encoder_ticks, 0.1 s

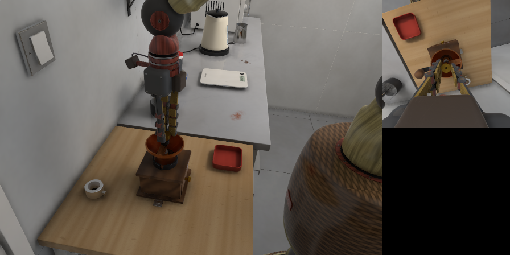R joints -2 8 29 96 0 48 -161, 566 21 185, -1 0 -100, 29 96 0, 26. Torso joints 257. Camera 465 588 608, 5 -81 -58, -99 -9 4
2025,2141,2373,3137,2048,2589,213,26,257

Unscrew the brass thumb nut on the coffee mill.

2025,2142,2372,3136,2046,2590,145,16,257
